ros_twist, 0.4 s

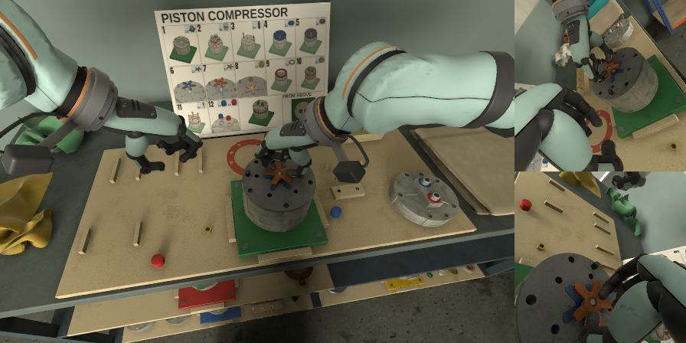R 459 -47 143, 1 -3 -100, 46 89 -2, 8, tips 14 24 91, 15 53 91, 5 37 56. L 430 115 197, 0 0 -100, -44 90 0, 10, tips 15 -23 91, 14 -55 92, 5 -36 62. Base. Head -1 37. Camera 207 -1 460, 63 -1 -78, -2 -100 0

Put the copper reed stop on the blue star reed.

right_twist: {linear: {x: -0.002, y: 0.000, z: -0.022}, angular: {x: 0.00, y: 0.00, z: 0.00}}
right_gripper: {position: 0.000}
right_thumb: {thumb_x: 0.000, thumb_y: 0.000, thumb_z: 0.000}
right_index: {index_x: 0.000, index_y: 0.000, index_z: 0.000}
right_middle: {middle_x: 0.000, middle_y: 0.000, middle_z: 0.000}
left_twist: {linear: {x: 0.000, y: 0.000, z: 0.000}, angular: {x: 0.00, y: 0.00, z: 0.00}}
left_gripper: {position: 0.010}
left_thumb: {thumb_x: 0.000, thumb_y: 0.000, thumb_z: 0.000}
left_index: {index_x: 0.000, index_y: 0.000, index_z: 0.000}
left_middle: {middle_x: 0.000, middle_y: 0.000, middle_z: 0.000}
cmd_vel: {linear: {x: 0.000, y: 0.000}, angular: {z: 0.000}}
head: {pan: 0.00, tilt: 0.00}
